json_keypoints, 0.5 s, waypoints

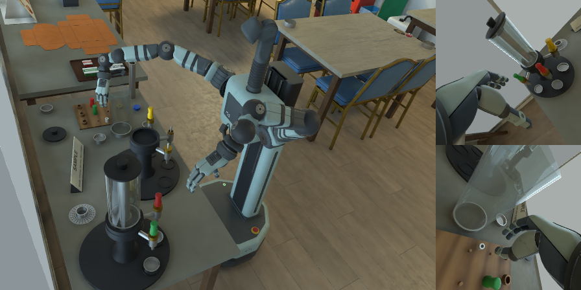R 580 -430 863, 0 1 -100, 51 86 1, 26, tips 12 20 105, 20 59 105, 5 59 105, -8 34 56. L 501 399 1141, 0 -1 -100, -100 -6 0, 81, tips 13 10 103, 18 -89 104, 3 -89 105, -11 -90 102. Base. Camera 918 996 1939, -45 -60 -66, -87 47 16
{"right": {"points": [580.4, -431.0, 983.0, 568.3, -449.5, 862.8, 591.8, -409.6, 863.2], "thumb": [12.2, 20.2, 104.9], "index": [19.7, 59.3, 105.1], "middle": [5.0, 58.9, 105.5], "ring": [-8.3, 33.8, 55.8]}, "left": {"points": [500.9, 399.4, 1260.9, 450.5, 396.0, 1141.0, 550.9, 401.5, 1140.9], "thumb": [12.6, 10.3, 103.3], "index": [17.7, -89.0, 104.3], "middle": [3.4, -89.5, 105.3], "ring": [-10.6, -90.1, 102.1]}, "base": [0.0, 0.0, 0.000]}

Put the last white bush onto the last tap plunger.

{"right": {"points": [577.6, -425.8, 892.5, 566.5, -445.0, 772.3, 589.4, -404.7, 772.7], "thumb": [12.2, 19.9, 105.0], "index": [20.4, 58.6, 105.9], "middle": [5.0, 59.1, 105.6], "ring": [-8.3, 33.6, 55.5]}, "left": {"points": [501.7, 399.5, 1260.5, 451.3, 396.0, 1140.6, 551.7, 401.6, 1140.5]}, "base": [-0.1, -0.1, 0.000]}
